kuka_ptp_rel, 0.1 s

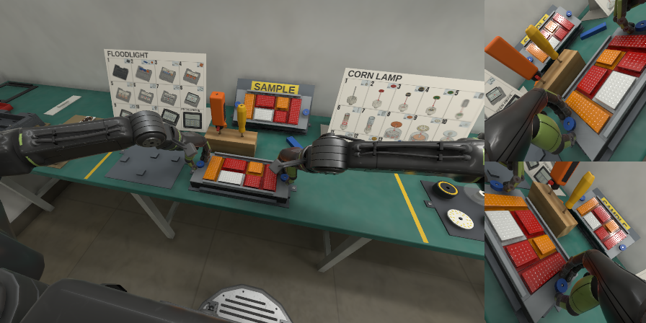R joints 98 32 -111 114 53 -56 72, 470 -40 54, 0 -1 -100, 90 43 0, 26, tips 15 26 124, 24 68 125, 6 67 125, -10 41 66, -21 39 60. L joints 86 68 -95 119 62 -54 40, 465 239 59, -1 1 -100, -94 35 2, 28, tips 15 -25 124, 24 -68 125, 6 -68 125, -10 -41 65, -22 -40 58. Torso joints 351. Base. Head 12 48. Camera 99 18 514, 65 14 -75, 21 -98 0

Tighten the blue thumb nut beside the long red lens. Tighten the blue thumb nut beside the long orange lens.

R: GRIP(25.6)
L: PTP_REL {A1 -0.78, A2 -2.53, A3 0.82, A4 1.18, A5 -4.20, A6 -7.94, A7 12.29}
L: GRIP(27.5)
